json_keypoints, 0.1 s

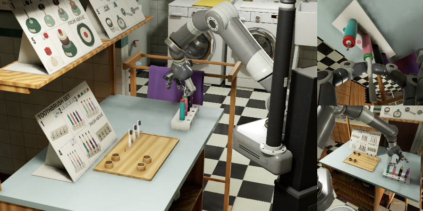R 682 20 1012, 14 -30 -94, 99 5 13, 7, tips 0 -18 158, 30 100 175, 0 13 159, -30 101 174. Camera -1173 1296 1867, 79 -48 -38, -52 -86 0
{"arm": {"points": [665.9, 56.5, 1124.7, 669.0, 19.4, 1009.8, 695.7, 20.8, 1013.2], "thumb": [0.0, -17.5, 157.6], "index": [30.3, 99.9, 174.7], "middle": [0.0, 12.7, 158.6], "ring": [-30.3, 101.2, 174.0]}}

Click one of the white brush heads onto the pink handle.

{"arm": {"points": [665.8, 56.5, 1123.2, 672.3, 19.7, 1008.8, 692.1, 20.7, 1011.3], "thumb": [0.0, -15.5, 156.6], "index": [30.3, 99.5, 174.9], "middle": [0.0, 8.7, 157.1], "ring": [-30.3, 100.9, 174.2]}}
